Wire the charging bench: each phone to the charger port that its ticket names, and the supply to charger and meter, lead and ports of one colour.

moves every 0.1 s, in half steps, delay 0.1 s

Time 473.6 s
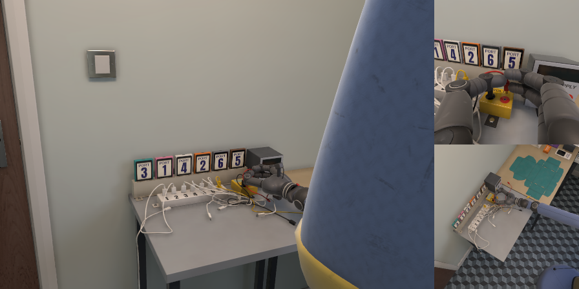C518 R541622568443500582582497557000t500488659i515504658m485514662e630586398

hold
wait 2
R499494498493500497500
R499494498487500495500
R502494499483500493500
R500496497483500493500
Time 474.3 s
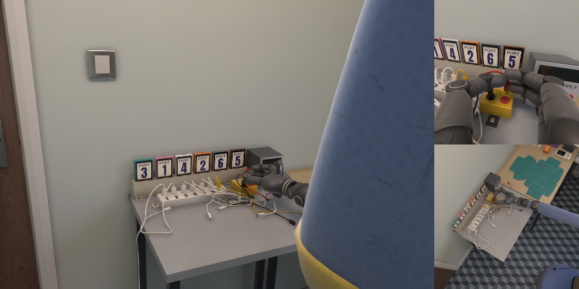C518 R541622568443508582582499557000t500488659i515504658m485514662e632586398

R500494497483500493500
R499496496483500493500
R500498497481500491500
R499498498484500492500
R499496498489500495500
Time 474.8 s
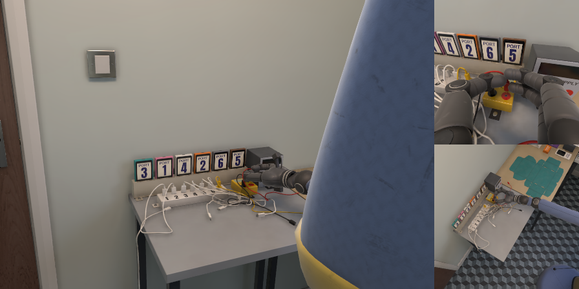C518 R541623568444525579582502557000t500488659i515504658m485514662e634585400

R500496497
hold
hold
hold
hold
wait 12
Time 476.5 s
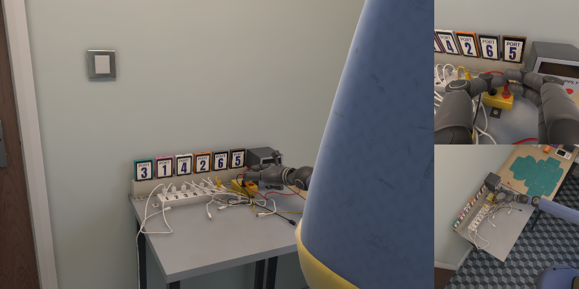C518 R541623568445527579582502557000t500488659i515504658m485514662e635585400

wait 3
R500494497499498498500
R501494494499498496500
R502496496
R499504496
R499506498
R498508497
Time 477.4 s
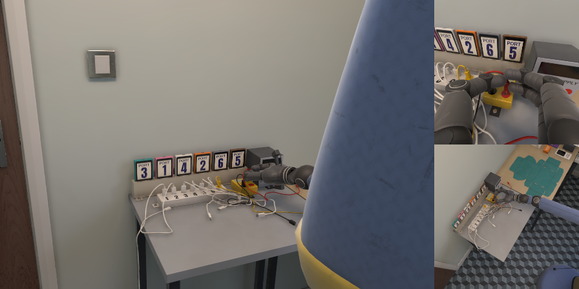C518 R541624568444528578582501558000t500488659i515504658m485514662e635584401

hold
hold
hold
hold
hold
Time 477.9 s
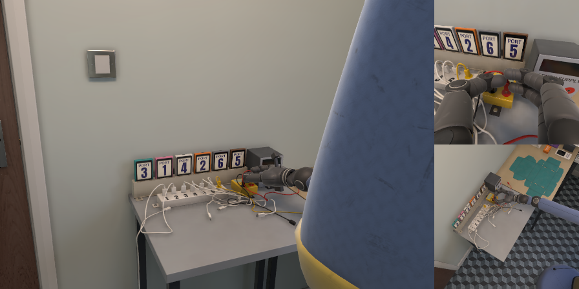C518 R541624568444528578582501558000t500488659i515504658m485514662e635584401

hold
hold
hold
hold
hold
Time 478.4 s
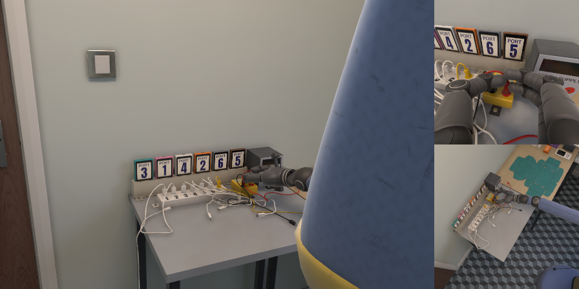C518 R541624568444528578582501558000t500488659i515504658m485514662e635584401

hold
hold
hold
hold
hold
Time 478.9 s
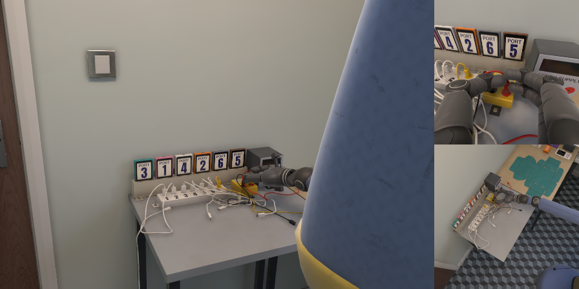C518 R541624568444528578582501558000t500488659i515504658m485514662e635584401

hold
hold
hold
hold
hold
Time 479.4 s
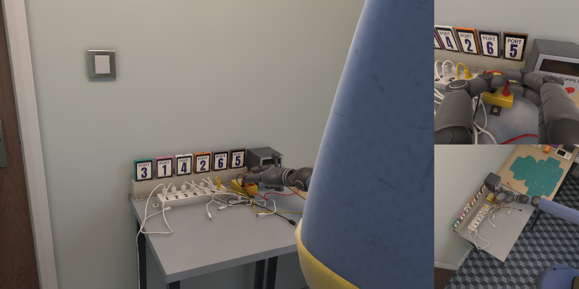C518 R541624568444528578582501558000t500488659i515504658m485514662e635584401

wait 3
R500498497
R500498497500498500500
R500500497500496500500
R502500499500496500500
R500500500
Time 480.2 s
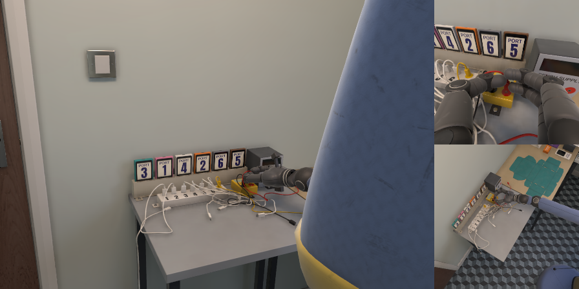C518 R541625568443528577580501559000t500488659i515504658m485514662e636584402

R499500498500502500500
R500500497500506500500
R500500497500508500500
hold
R500500497500500500500
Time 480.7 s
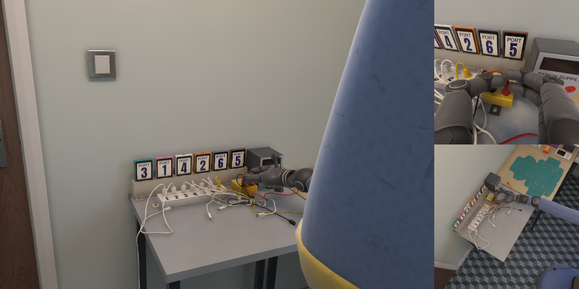C518 R541625568445528579583502556000t500488659i515504658m485514662e634585400

R500498497500496500500
hold
R500498497
hold
hold
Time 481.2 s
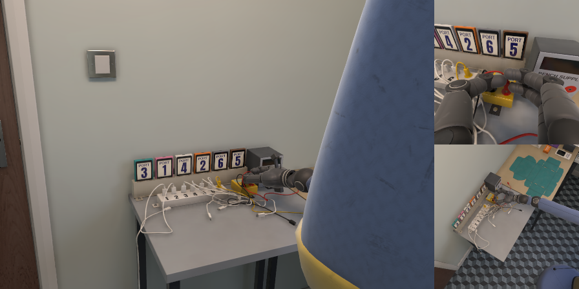C518 R541625568444528578582502558000t500488659i515504658m485514662e635584401

hold
hold
hold
hold
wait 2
Rt500516489i500491495m500482490
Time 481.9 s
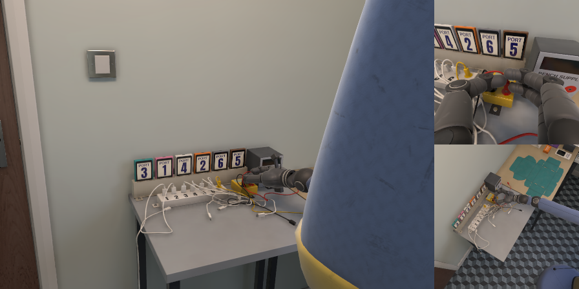C518 R541625568444528578582502558000t500488659i515504658m485514662e635584401

R500502497t500519487i500489494m500479488
R500508497t500519486i500489493
R500514497t500520486
R499514498i500489493
R500516497
R500518497
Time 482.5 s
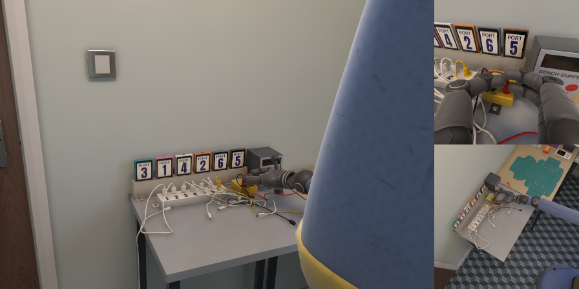C518 R540627568444528578582502558000t500488659i515504658m485514662e634584401

R500518497
R500516497
hold
hold
R501508494
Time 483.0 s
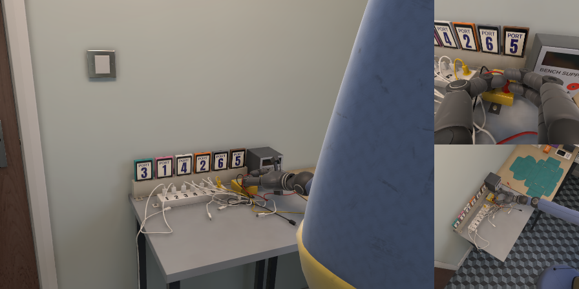C518 R540628568444528578582502558000t500488659i515504658m485514662e633584402

R501502494
R502500496t500513490i500495496m500485491
Rt500500497i500507500m500497496
Rt500491501i500515502m500505498
Rt500489501i500517502m500506498
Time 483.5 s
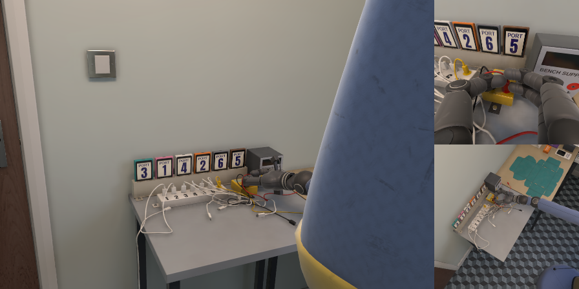C518 R540628568444528578582502558000t500488659i515506657m485514661e634585401

Rt500489501i500513502m500507499
Ri500505501m500504500
Rt500496499m500501500
hold
hold
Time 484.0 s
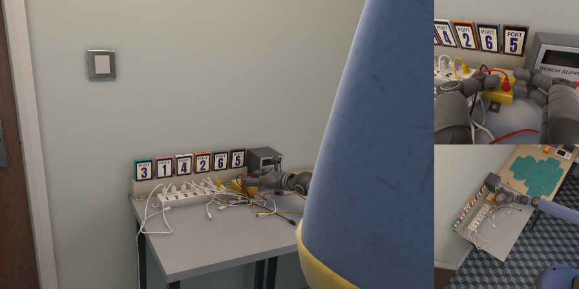C518 R541628568444528578582502558021t500477658i515520660m485521660e634585401

hold
Rt500500501
hold
Rt500501501
R501496494t500503499i500498499m500499499
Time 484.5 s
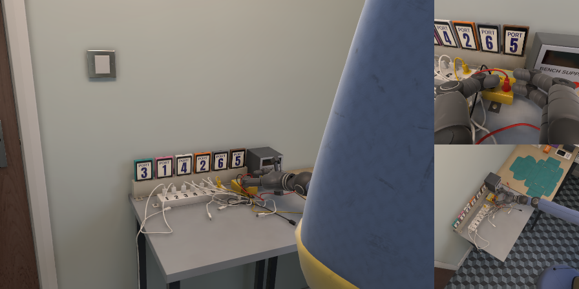C518 R541628568444528578582502558021t500477658i515520660m485520660e634585401

R506496488t500506498i500496498m500496499
R514494475499500498500t500508496i500494497m500494497
R523490464498504494500t500500501i500501501m500500501e531500475
R529482455492518479500e533502464
R530474449486532463500e510510456
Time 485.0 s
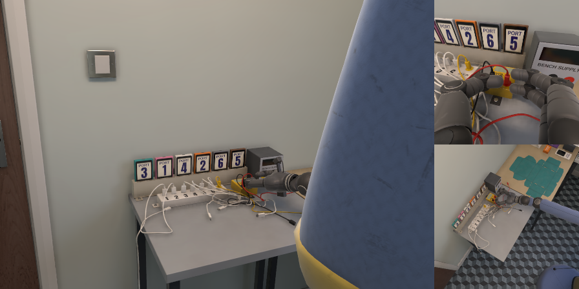C518 R544628563447531579583500556013t500482657i515517659m485517659e640585395

R525468453479536456500e485512472
R518468460473534455500
R517468468470532455500e452504529
R522470469462524451500e439502546
R533470467453514448500e445490571
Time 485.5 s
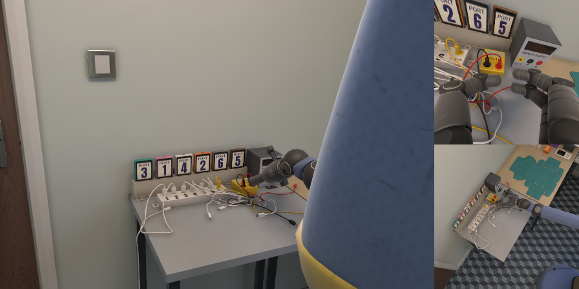C518 R553621551492564576590472533018t500479659i515520660m485519660e632587395

R544468466446502448500e471474597
R563474465437486449500
R580480468433470454500
R594486470432460463500
R600492468435452475500
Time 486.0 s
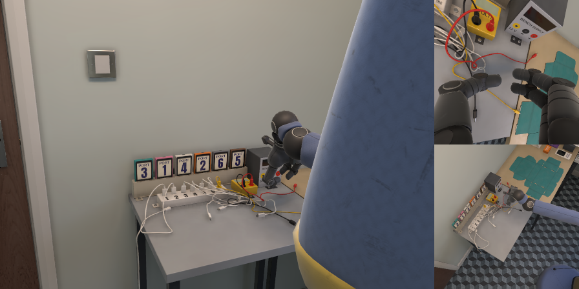C518 R569617543515590540570461560018t500479659i515520660m485519660e627583410

R603498466444446486500
R605506462453442496500
R608512462465438503500
R604520463474436509500
R587532470480438514500e441508483
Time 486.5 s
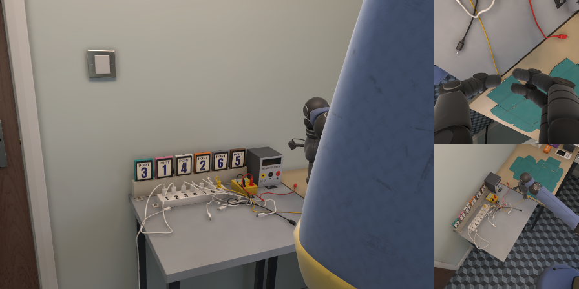C518 R599620532508599507520492598018t500479659i515520660m485519660e609588402

R563542478485448513500
R537546486491464509500
R517542493497480502500
R507532495500490500500
R502518496
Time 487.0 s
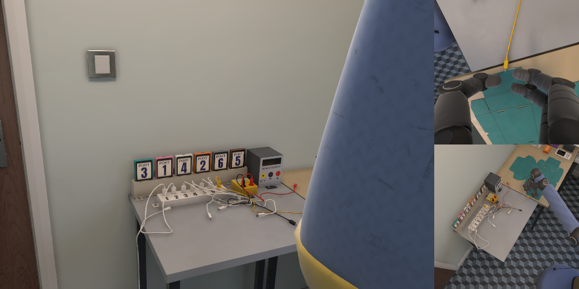C518 R608630529500600500491500600018t500479659i515520660m485519660e602589400

R500506497
hold
hold
hold
hold
R488502496500502500500
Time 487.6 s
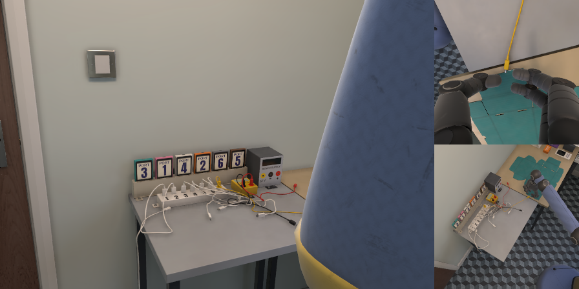C518 R608632529500600501491499600018t500479659i515520660m485519660e602589399

R475510496500504500500
R465520496499504498500
R463526497499504498500
R470528496500504500500
R480528497
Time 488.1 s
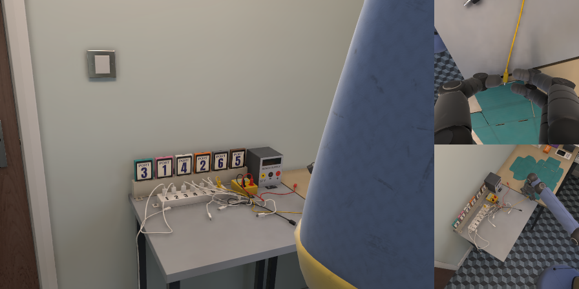C518 R600638529501600500494501600018t500479659i515520660m485519660e602589399

R490522497501502502500
R499516498
R502510499
R500504497
hold
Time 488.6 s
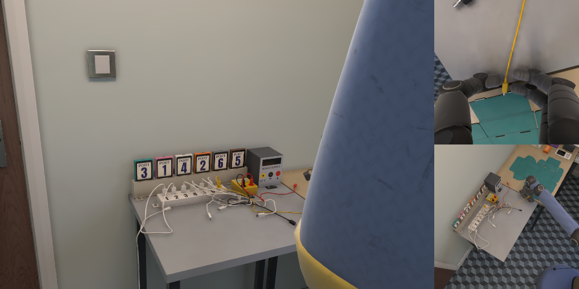C518 R599643529500600500495500600018t500479659i515520660m485519660e601589398

hold
hold
Rm500501500
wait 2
R500500497
R500502497
R500504497
R500506497
Rt500505500i500495500m500496500
hold
R500506497m500496501
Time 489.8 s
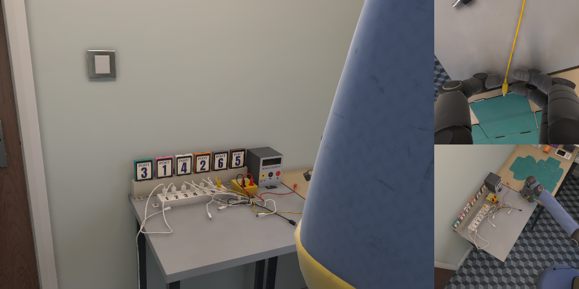C518 R599643529500600500495500600014t500481658i515518659m485518659e601589398

Rt500503501i500496501m500496501
R499506496m500496501
Rt500501500i500499500m500499500
Rt500507496i500494497m500494497
Rt500512493i500490495m500490495
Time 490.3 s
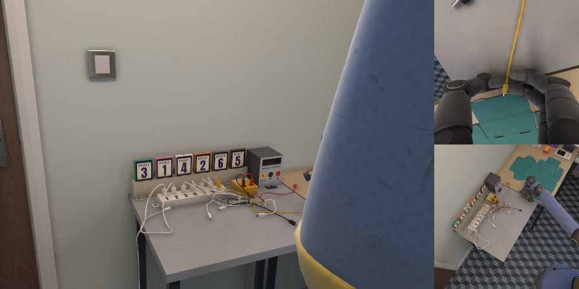C518 R599643529500600500495500600006t500485658i515513659m485514659e601589398

R502506496t500512493i500489495m500489495
R505504497
R508506497t500512493m500488496
Ri500494497
Rt500513493
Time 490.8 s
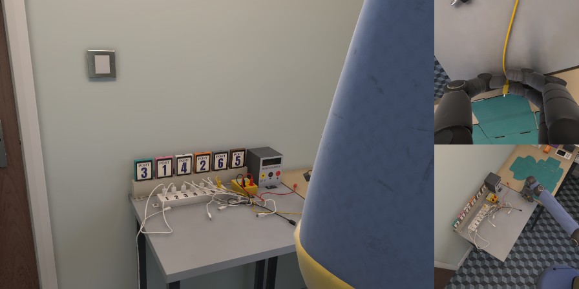C518 R600644529500600500495500600001t500487657i515507657m485514658e601589398

hold
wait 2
R502504499498510501500t500511494i500495498m500489496
R500502500498520501500t500504497i500502500m500495498
R500502500500516500500t500495501i500510502m500503501
Rt500492502i500513503m500506502
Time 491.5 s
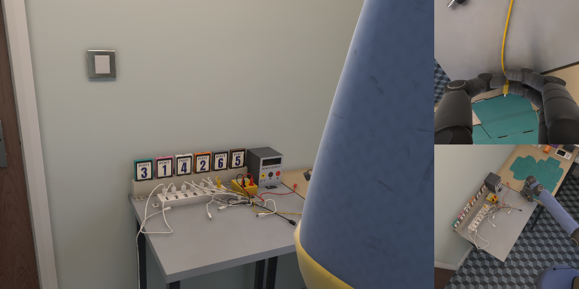C518 R600643530500600500503500600001t500487657i515508658m485514659e602589399

Rt500491502i500512503m500507502
Rt500491502i500510502m500507502
Ri500508502m500506502
Rt500495502i500507502m500505502
hold
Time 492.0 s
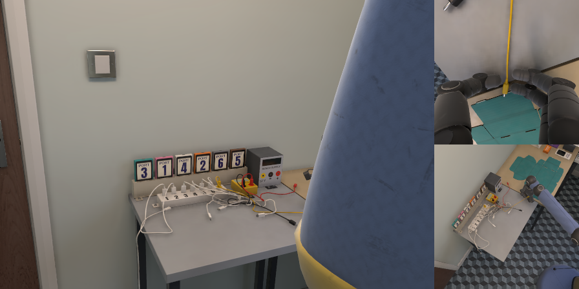C518 R600643530500600500504500600020t500478658i515520659m485519659e602589398

Ri500504502m500504502
Rt500500501i500503501m500502501
Rt500505499i500498500m500498500
R500504497498502501500t500509497i500494498m500494498
R502506499498508501500t500513494i500491496m500491496
R504506499500514500500i500492497
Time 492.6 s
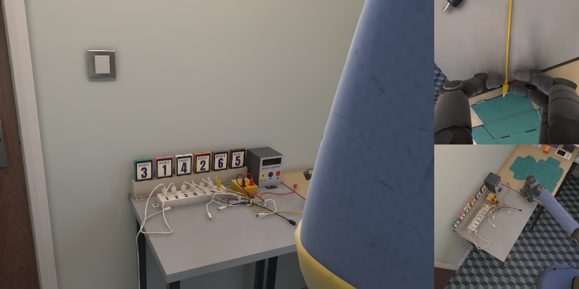C518 R600644530500600500507500600009t500485656i515517657m485516657e602589399

R506502498500512500500t500494503i500502503m500504503
R505502497t500493504i500501504
R502504496i500499504m500504504
Rt500497502
R499508496t500502500i500501501m500500501
